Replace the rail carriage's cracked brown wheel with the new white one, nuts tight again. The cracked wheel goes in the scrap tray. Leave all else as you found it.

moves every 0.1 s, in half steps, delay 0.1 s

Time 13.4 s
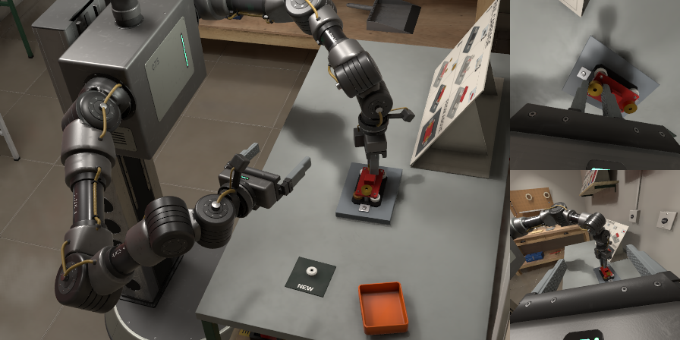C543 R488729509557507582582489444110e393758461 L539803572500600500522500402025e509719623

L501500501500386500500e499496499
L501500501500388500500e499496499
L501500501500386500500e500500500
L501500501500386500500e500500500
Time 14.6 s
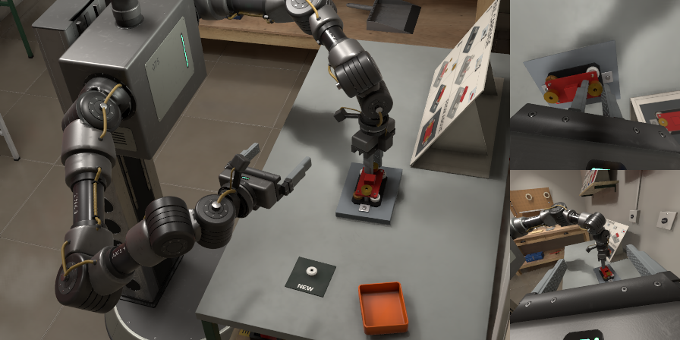C543 R488729509557507582582489444110e393758461 L539803572500600500552500585025e509719624

L500500503500430500500
hold
hold
hold
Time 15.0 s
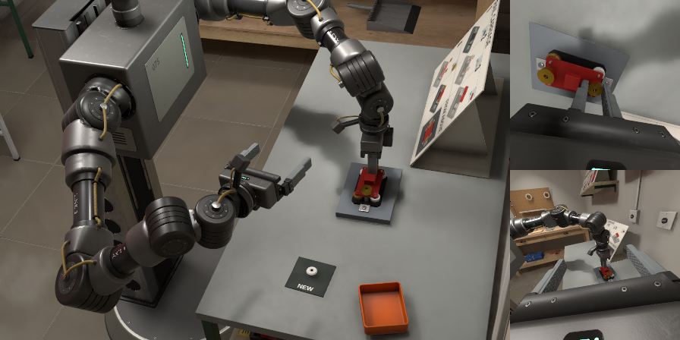C543 R488729509557507582582489444110e393758461 L539803572500600500524500597025e509721624

hold
L499500501500546500510
L499500501500592500506
L500500500500616500500e494470500
L500498500500618500500
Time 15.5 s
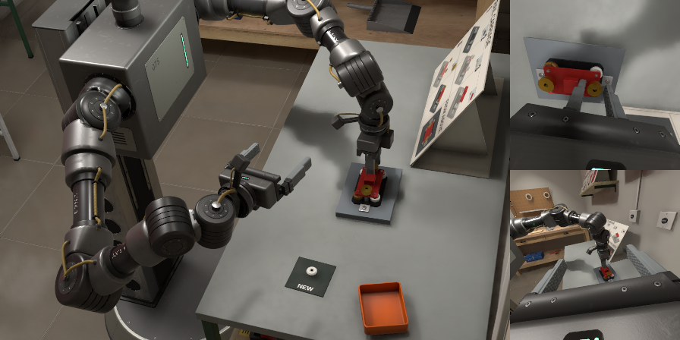C543 R488729509557507582582489444110e393758461 L539803572500600500559500581035e509718624

L499498501500618500500
L500498500500616500500
L500500500500616500500e495486497
L500500500500618500500e497496497
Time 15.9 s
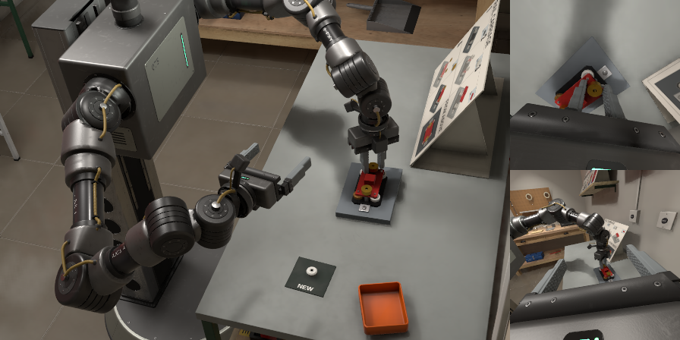C543 R488729509557507582582489444110e393758461 L539803572500600500599500512031e507713623

L499500501500618500500e501502501
L500500500500616500500e500500500
L501500501500618500500e500500500
L500500500500618500500e500500500
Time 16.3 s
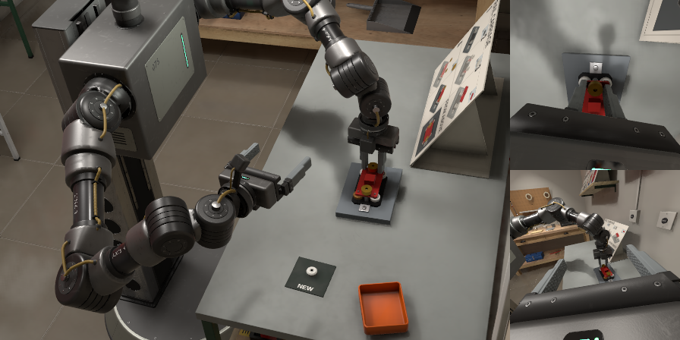C543 R488729509557507582582489444110e393758461 L539803572500600500576500436031e507713623

L500500500500616500500e500500500
L500500500500616500500e500502500
L500498500500616500500e500502500
L500500500500618500500
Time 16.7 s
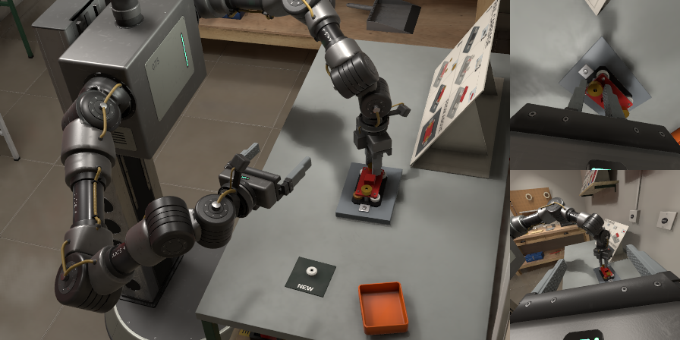C543 R488729509557507582582489444110e393758461 L539803572500600500506500400031e507713623

L501500501499616499500e501498501
L499500501500618500500e501498504
L499498501500616500500e503504503
L500498500500618500500e500500500
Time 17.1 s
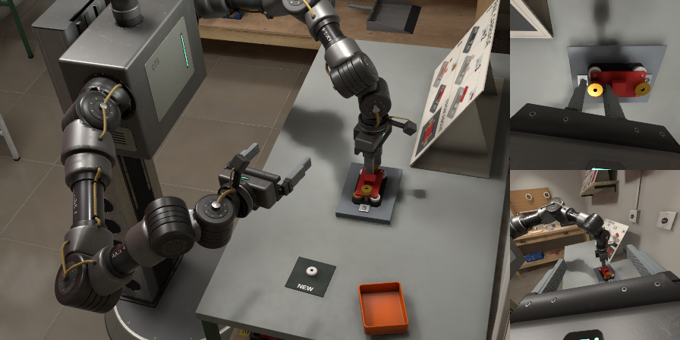C543 R488729509557507582582489444110e393758461 L539803572500600500432500427031e507713623

L500500500500618500500e501502501
L501500501500618500500e500500500
L500500500500616500500e500500500
L500500500500618500500e499494501
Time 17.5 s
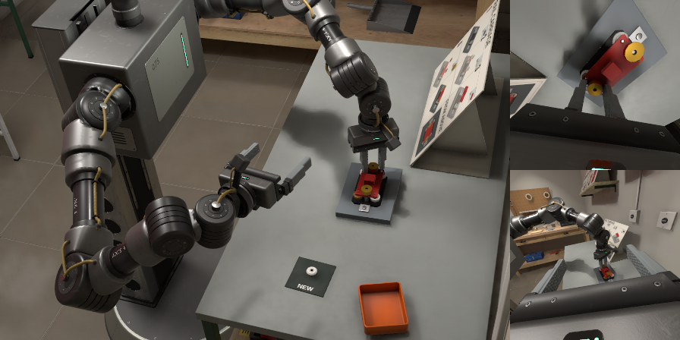C543 R488729509557507582582489444110e393758461 L539803572500600500400500501031e507713623

L500500500500616500500e499498499
L499500501500618500500e500498500
L500498500500616500500
L500500500500602500490
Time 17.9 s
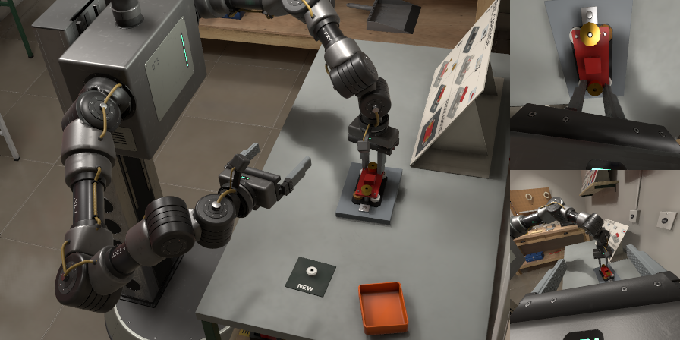C543 R488729509557507582582489444110e393758461 L539803572500600500432500573031e507712623

L500498500500528500500
L499500501500444500500
L500500500500392500500
L500500500500382500500
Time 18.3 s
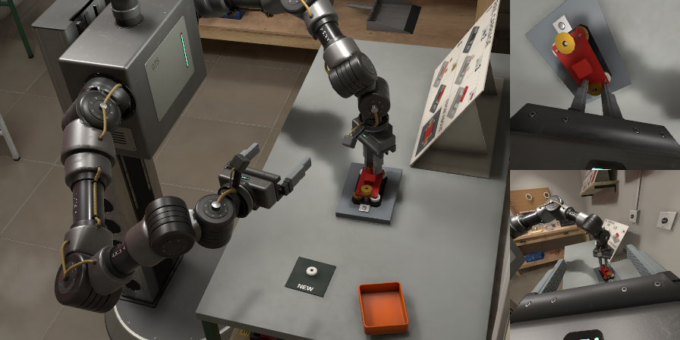C543 R488729509557507582582489444110e393758461 L539803572500600500435500576025e507712623

L500500500500380500500
L500500500500382500500
L500500500500382500500
L500500500499382499500e504508504
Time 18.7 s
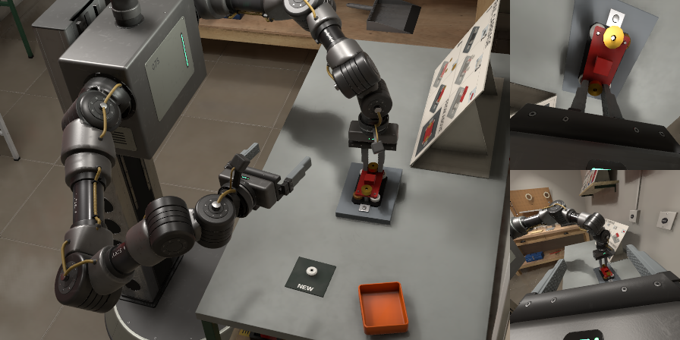C543 R488729509557507582582489444110e393758461 L539803572500600501400500503025e508718623

L500500500499384499500e503498506
L500500500499384499500e503496506
L500500500500382500500
L500500500500382500500e501502501
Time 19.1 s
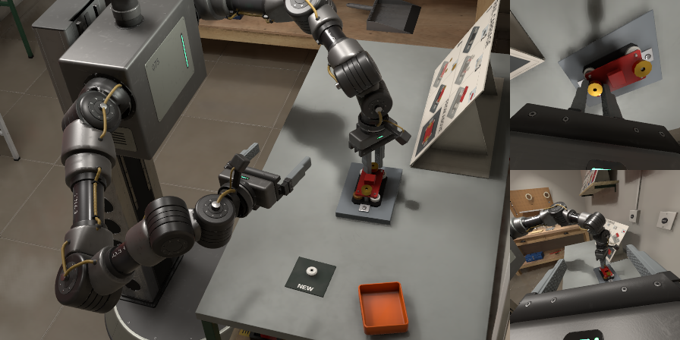C543 R488729509557507582582489444110e393758461 L539803572500600500429500429025e509718623

L500500500500384500500e499498499
L500500500500384500500e500494503
L500500500500382500500e500502500
L500500500500382500500e500500500
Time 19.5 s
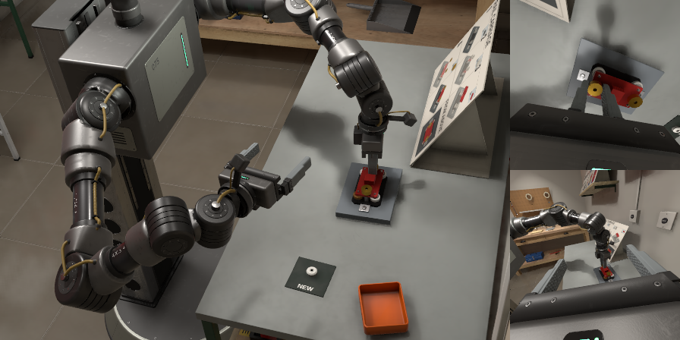C543 R488729509557507582582489444110e393758461 L539803572500600500502500400025e509718623

L500500500500382500500e500500500
L500500500500384500500e500500500
L501500501500382500500e503498506
L500500503500382500500e503496506
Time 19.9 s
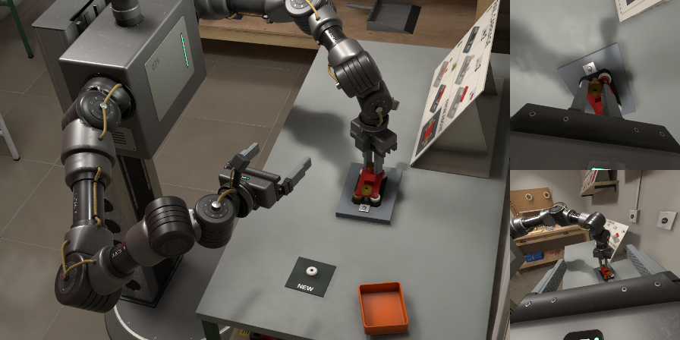C543 R488729509557507582582489444110e393758461 L539803572500600500575500433025e508718623

L500500503500382500500
L499500501500382500500e500500500
L499500501500384500500e501496504
L499500501500384500500e501496504
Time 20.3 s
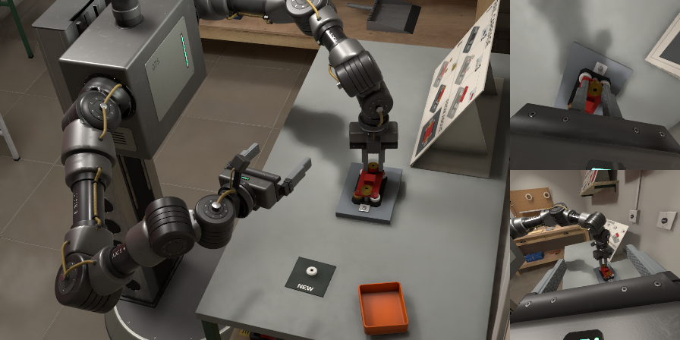C543 R488729509557507582582489444110e393758461 L539802572500600500600500509025e509718623

L499500501500384500500e501500501
L499500501500382500500e501502501
L499500501500382500500e501502501
L499500501500388500500
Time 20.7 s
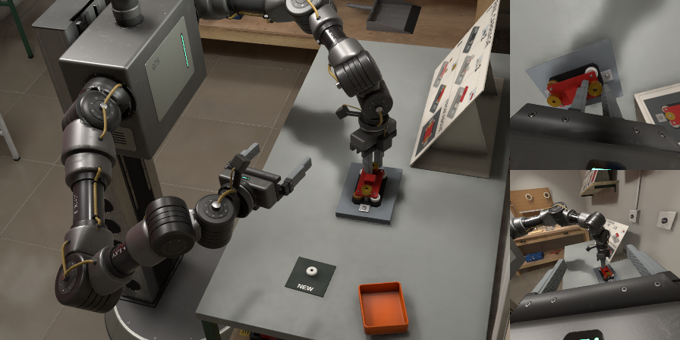C543 R488729509557507582582489444110e393758461 L539802572500600500562500578025e509718624

L499500501500428500500
L499500501500470500500
hold
hold
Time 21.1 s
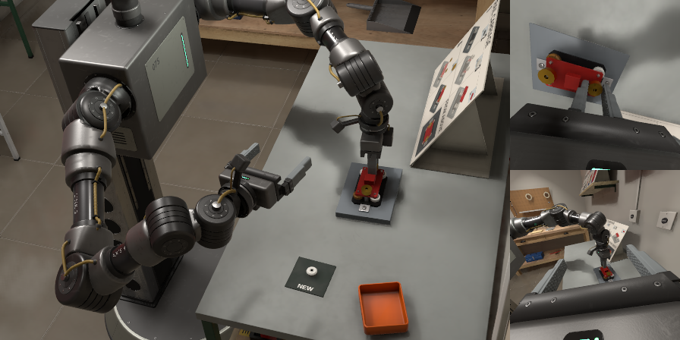C543 R488729509557507582582489444110e393758461 L539802572500600500524500597025e509719624

L499500501500546500510
L499500501500592500506
L500500500500618500500
L500498500500618500500e492470497
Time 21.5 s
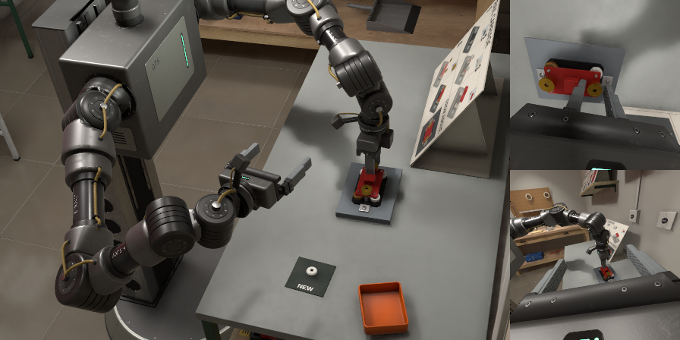C543 R488729509557507582582489444110e393758461 L539803572500600500559500581030e509717624

L500498500500618500500
L499498501500616500500
L500498500500618500500e497494497
L501500501500616500500
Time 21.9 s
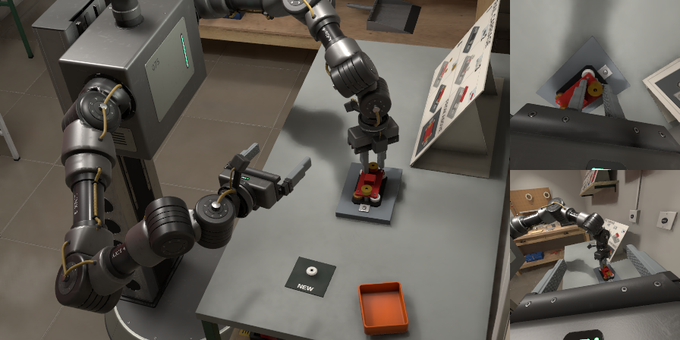C543 R488729509557507582582489444110e393758461 L539802572500600500599500512031e507713623

L500500500500616500500e501502501
L501500501500616500500e501502501
L500500500500618500500e501502501
L501500501500618500500e500500500
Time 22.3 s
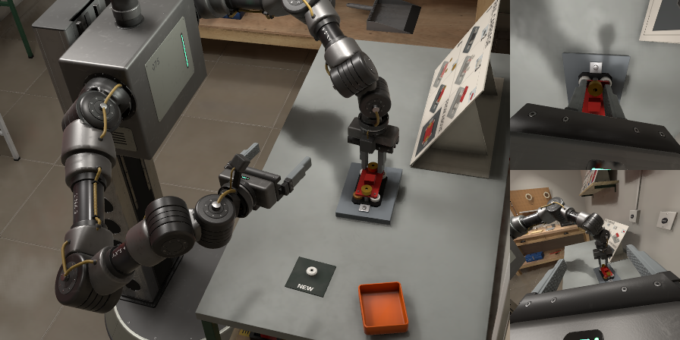C543 R488729509557507582582489444110e393758461 L539802572500600500577500436031e507713623

L499500501500616500500e500498500
L500500500500618500500e500502500
L500500500500618500500e499500499
L500500500500618500500e500502500
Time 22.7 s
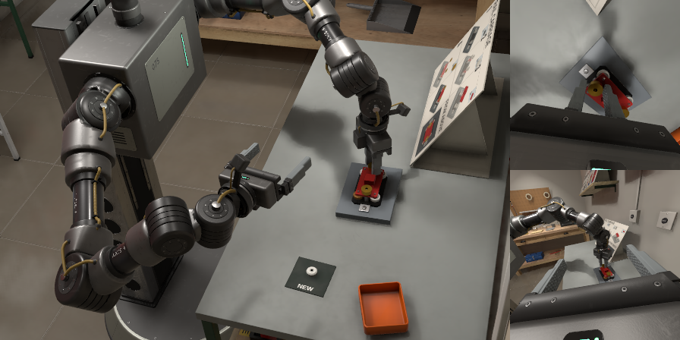C543 R488729509557507582582489444110e393758461 L539802572500600500506500400031e507713623

L500498500500618500500e500496503
L500498500499616499500e501498501
L500500500500618500500e500498503
L500500500500618500500e500500500
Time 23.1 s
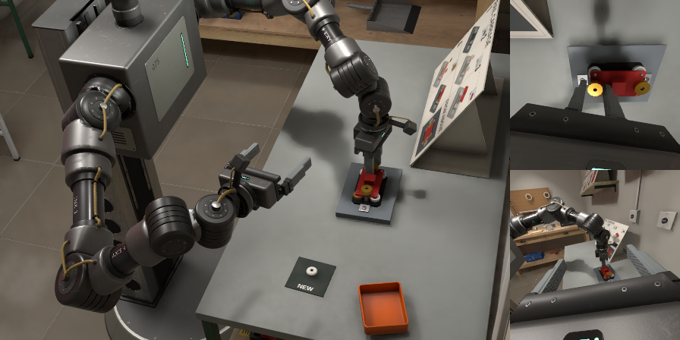C543 R488729509557507582582489444110e393758461 L539802572500600500431500427031e507712623

L500500500500618500500e500500500
L500500500500616500500e500500500
L499500501500616500500e501502501
L500498500500616500500e500500500
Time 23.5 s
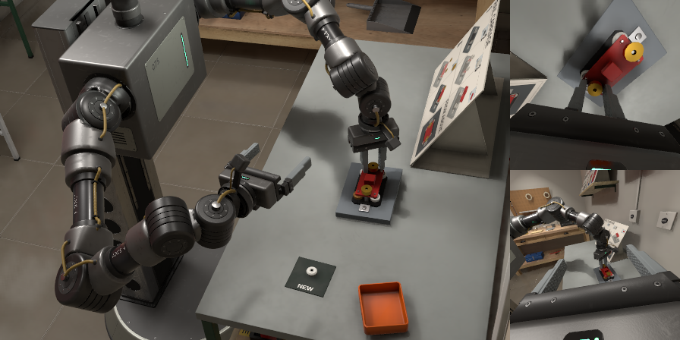C543 R488729509557507582582489444110e393758461 L539803572500600500400500501031e507712623

L500500500500618500500e500500500
L501500501500618500500
L499500501500616500500
L499498501500600500490
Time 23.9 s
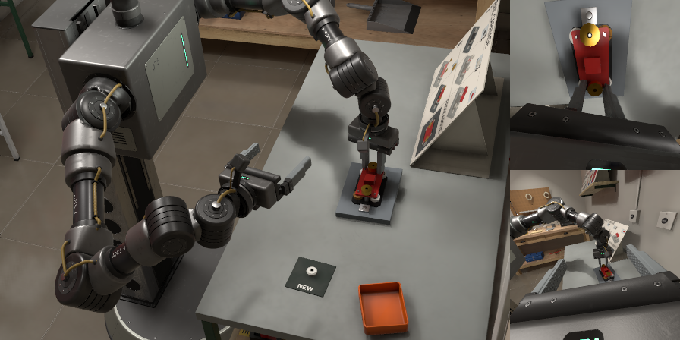C543 R488729509557507582582489444110e393758461 L539803572500600500432500573031e507710623

L499500501500528500500
L500498500500442500500
L501500501500394500500
L501500501500382500500
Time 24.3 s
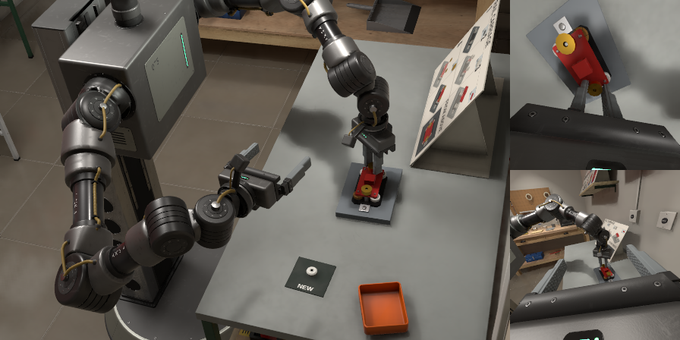C543 R488729509557507582582489444110e393758461 L539802572500600500435500576025e507711623

L501500501500380500500
L501500501500380500500
L500500503499382501500
L500500503499382501500
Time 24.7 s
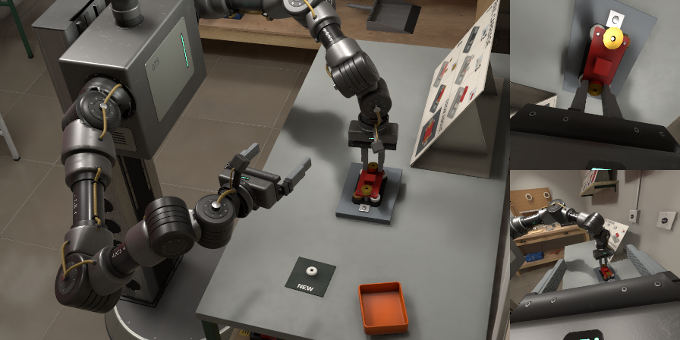C543 R488729509557507582582489444110e393758461 L539802572500600500400500503025e508717623

L500500503500384500500e501512499
L500500503500384500500e500500500
L499500501500384500500e499496499
L499502501500384500500e499496499
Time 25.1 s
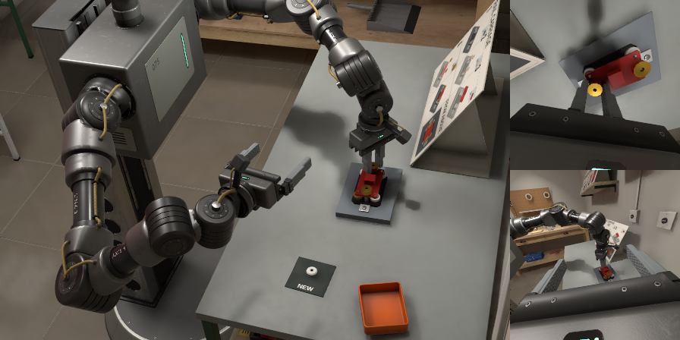C543 R488729509557507582582489444110e393758461 L539802572500600500429500430025e509718624

L499502501500382500500
L499500501500382500500e500500500
L499500501500382500500e499498499
L499500501500384500500e497496497
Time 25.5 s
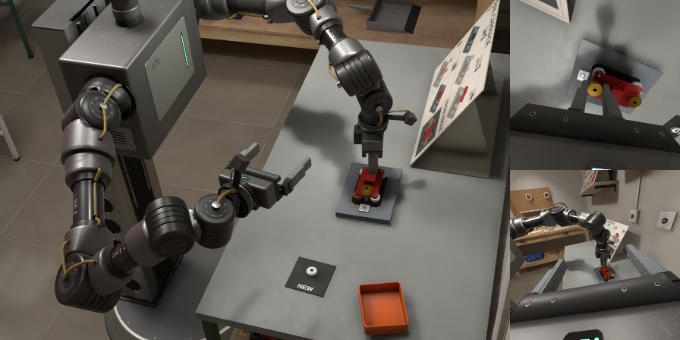C543 R488729509557507582582489444110e393758461 L540802572501600500503500400025e509718624

L499500501499382501500e500498500
L499500501499382501500e500498500
L499500501499382501500e501500501
L499500501500384500500e501502501
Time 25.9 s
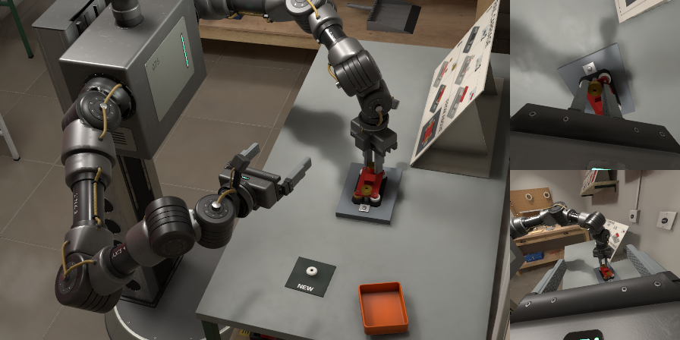C543 R488729509557507582582489444110e393758461 L539802572500600500575500434025e509717624

L499500501500382500500e501502501
L500500500500382500500e499500499
L500500500500382500500e499500499
L500500500500384500500e500502500
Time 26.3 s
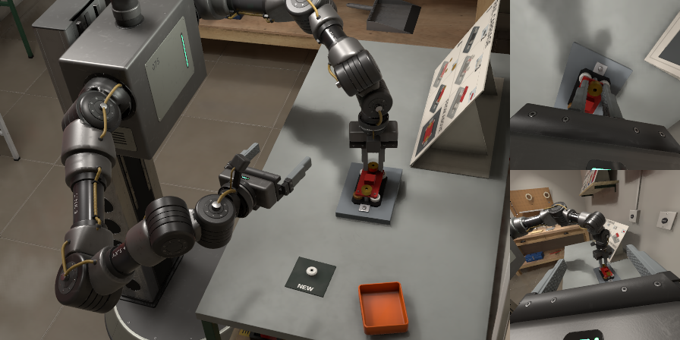C543 R488729509557507582582489444110e393758461 L539802572500600500600500509025e509718624

L500500500500384500500e500500500
L500500500500382500500e500500500
L500500500500380500500
L500500500500390500500
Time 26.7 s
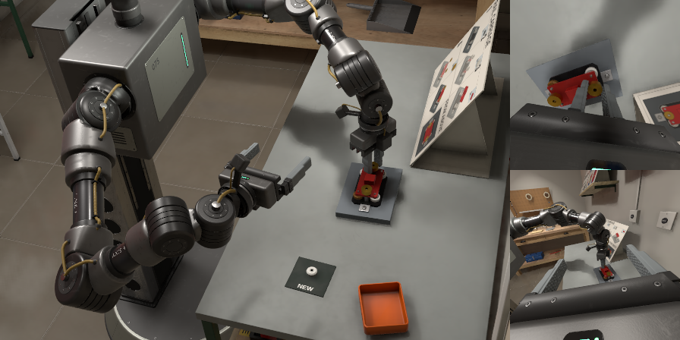C543 R488729509557507582582489444110e393758461 L539802572500600500561500579025e509718623

L500500500500430500500
L501500501500470500500
hold
hold
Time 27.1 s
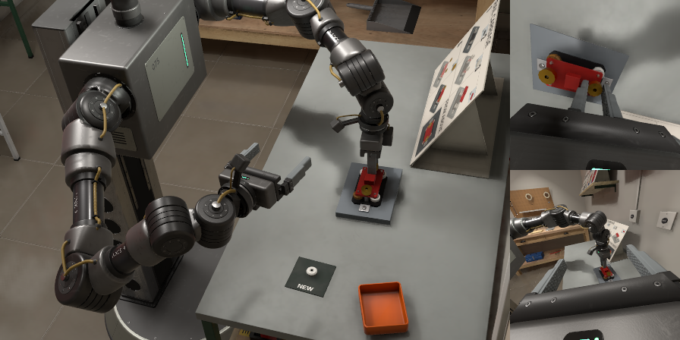C543 R488729509557507582582489444110e393758461 L539802572500600500524500597025e509721623

hold
hold
L500500500500546500510
L500500500500592500505e498476504
L500500500500616500500
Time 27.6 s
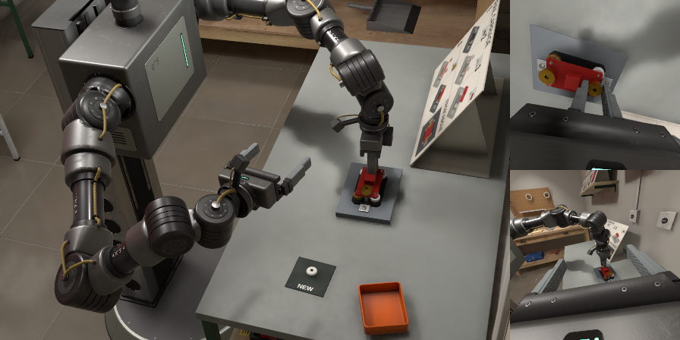C543 R488729509557507582582489444110e393758461 L539802572500600500541500591025e509719623

L501500501500618500500
L500500500500618500500
L500500500500616500500
L499500501500616500500
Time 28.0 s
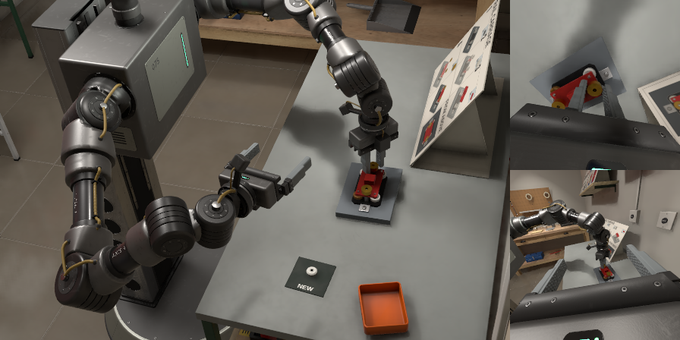C543 R488729509557507582582489444110e393758461 L539802572500600500595500531030e508714623

L500500500500616500500e497492500
L500500500500616500500e500496503
L500500500500616500500e501502501
L501498501500616500500e500498500
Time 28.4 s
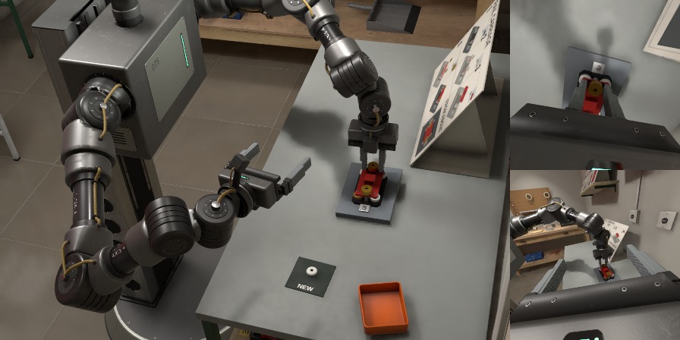C543 R488729509557507582582489444110e393758461 L539802572500600500588500453030e507712623

L500500500500616500500e500502500
L500500500500618500500e500502500
L500500500500618500500e500500500
L501500501500618500500e500498500
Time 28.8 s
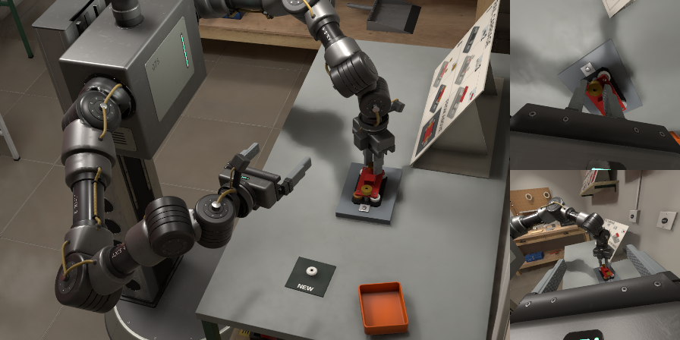C543 R488729509557507582582489444110e393758461 L539802572500600500526500403030e507713623

L499500501500616500500e500498500
L499498501500618500500e500498500
L500498500500618500500e500500500
L500500500500618500500e501502501
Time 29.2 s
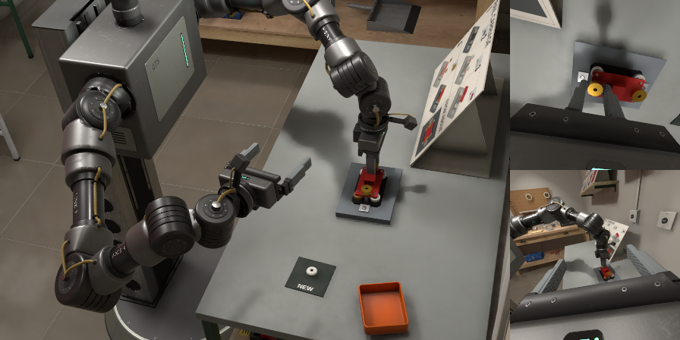C543 R488729509557507582582489444110e393758461 L539802572500600500447500415030e507712623

L500500500500618500500e501502501
L500500500500616500500e501500504
L500500500500616500500e499500499
L500500500500616500500e499498499
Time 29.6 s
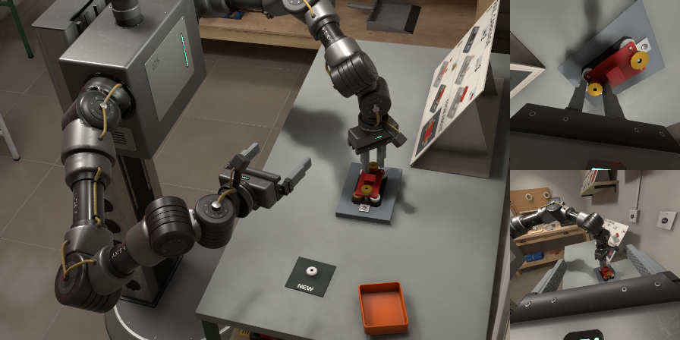C543 R488729509557507582582489444110e393758461 L539802572500600500402500480030e507713623

L500500500500616500500e500498500
L500500500500618500500e501498504
L499500501500618500500e501500501
L500498500500618500500
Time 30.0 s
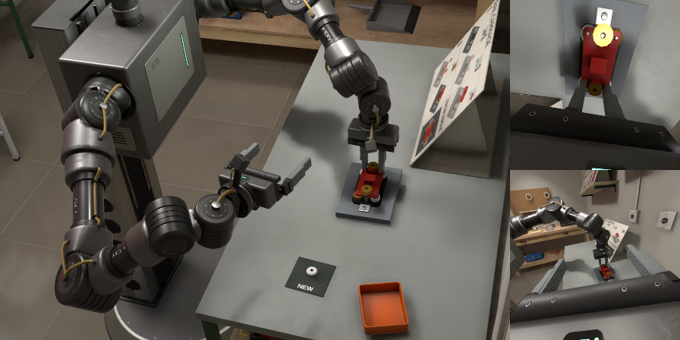C543 R488729509557507582582489444110e393758461 L539802572500600500418500558030e507712623

L500498500500602500491
L500500500500528500500
L499500501500442500500
L500500500500394500500
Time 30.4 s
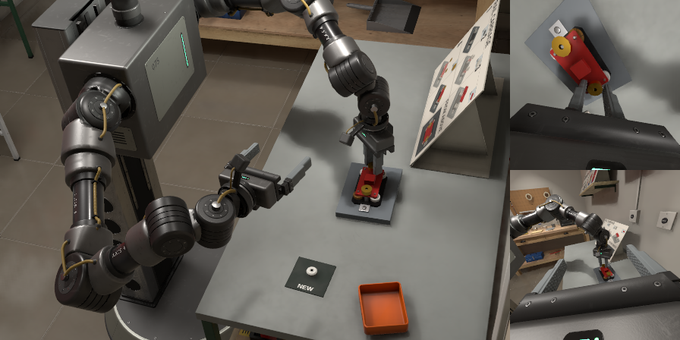C543 R488729509557507582582489444110e393758461 L539802572500600500449500586025e507711623

L501500501500384500500
L501500501499382501500
L500500503499380501500
L500500503500382500500
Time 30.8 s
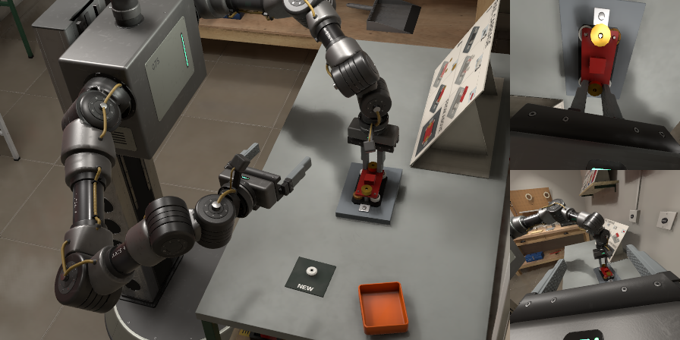C543 R488729509557507582582489444110e393758461 L539802572500600500403500523025e509716624

L500500503500384500500e500508497
L500500503500384500500e499498499
L499500501500384500500e499498499
L499500501500382500500e500502500
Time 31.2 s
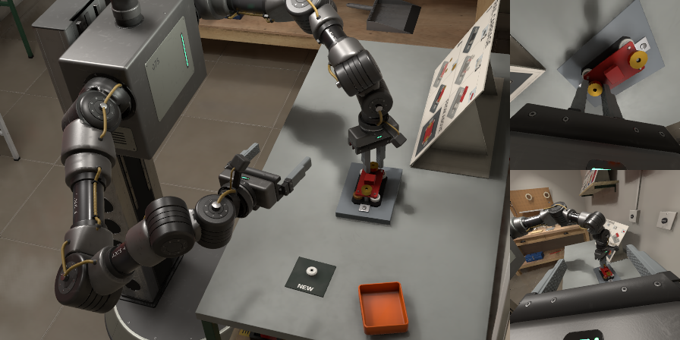C543 R488729509557507582582489444110e393758461 L539802572500600500416500446025e509718624

L499500501500382500500e500500500
L499500501500384500500e499498499
L499500501500384500500e500500500
L499500501500382500500e500500500
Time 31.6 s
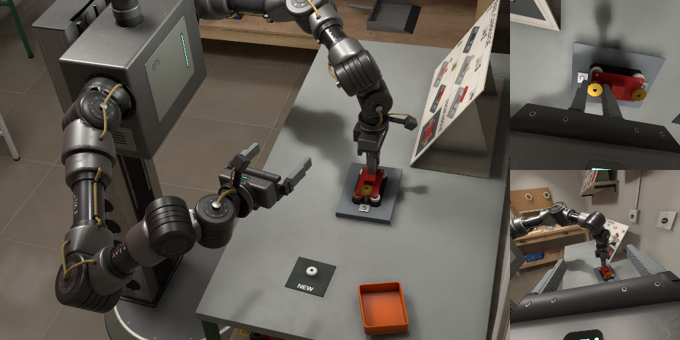C543 R488729509557507582582489444110e393758461 L539802572500600500482500402025e509718624

L499500501499382501500e500498500
L499500501499382501500e500498500
L499500501500384500500e500502500
L499500501500382500500e501502501
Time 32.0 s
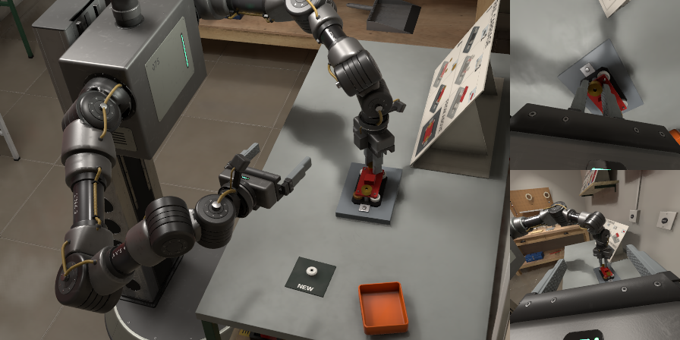C543 R488729509557507582582489444110e393758461 L539802572500600500560500420025e509717624

L499500501500382500500e500500500
L499500501500384500500e500498500
L500500500500382500500e500502500
L500500500500382500500e500502500
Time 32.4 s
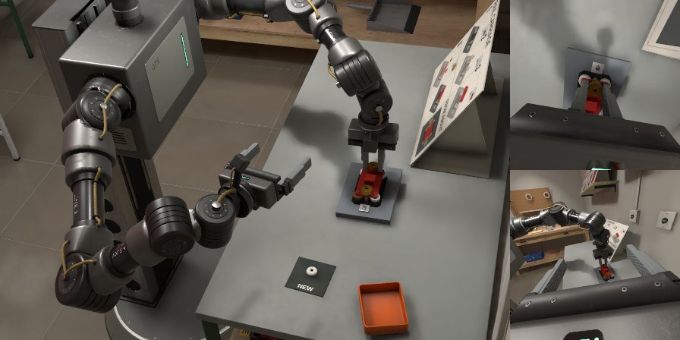C543 R488729509557507582582489444110e393758461 L539802572500600500599500488025e509717624

L500500500500384500500e499500499
L500500500500382500500e501498504
L500500500500382500500e500502500
L500500500500382500500e501506501
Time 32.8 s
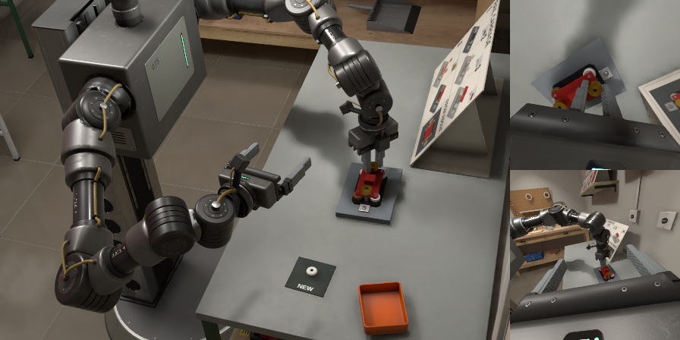C543 R488729509557507582582489444110e393758461 L539802572500600500576500565025e508718623

L500500500500390500500
L500500500500430500500
L501500501500470500500
hold
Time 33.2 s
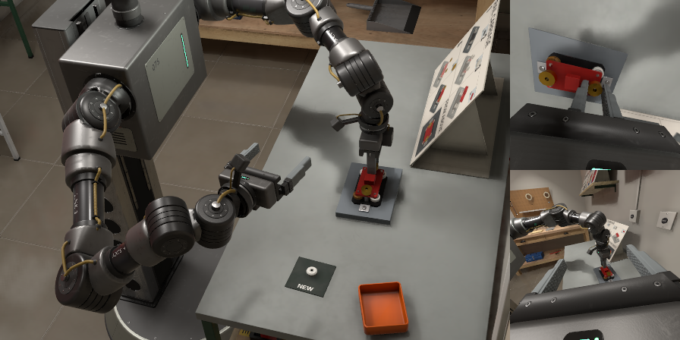C543 R488729509557507582582489444110e393758461 L539802572500600500525500597025e509720623

hold
L500500500500546500510
L500500500500592500505
L500500500500616500500e496472501
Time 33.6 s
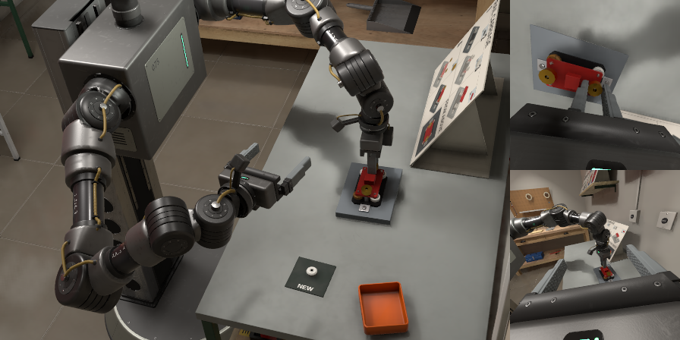C543 R488729509557507582582489444110e393758461 L539802572500600500542500591025e509718623

L500500500500618500500
L500500500500618500500
L499500501500616500500
L501498501500616500500e497486503
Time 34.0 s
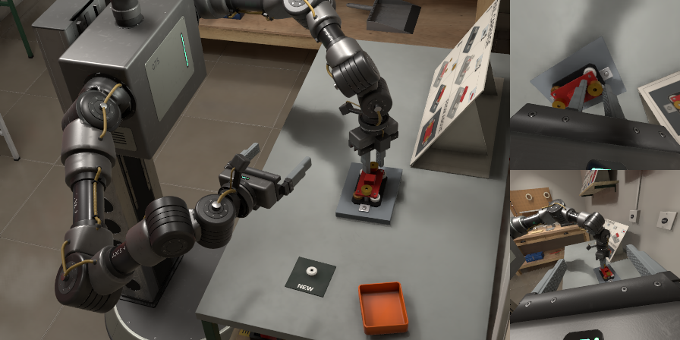C543 R488729509557507582582489444110e393758461 L539802572500600500595500531030e507713623

L501498501500616500500e501498504
L501500501500616500500
L500500500500616500500e500498500
L500500500500616500500e500500500
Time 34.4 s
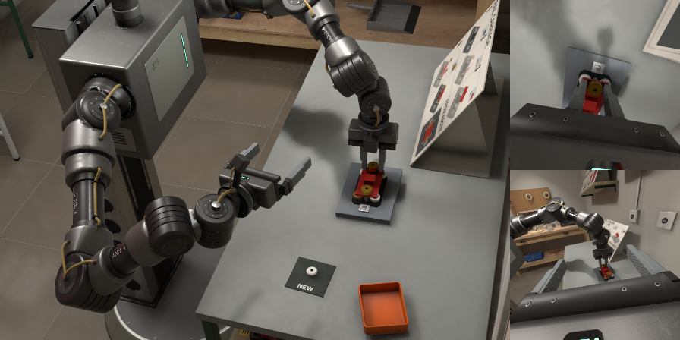C543 R488729509557507582582489444110e393758461 L540802572500600500588500452030e507712623

L500500500500616500500e501502501
L501500501500618500500e500500500
L500500500500618500500e501502501
L500500500500618500500e500502500
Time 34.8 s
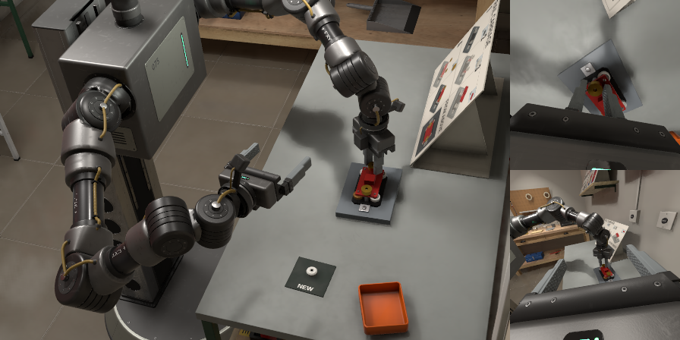C543 R488729509557507582582489444110e393758461 L539802572500600500526500404030e507712623

L499500501500618500500e501502501
L499500501500616500500
L500498500500618500500e500496503
L500498500500618500500e501502501
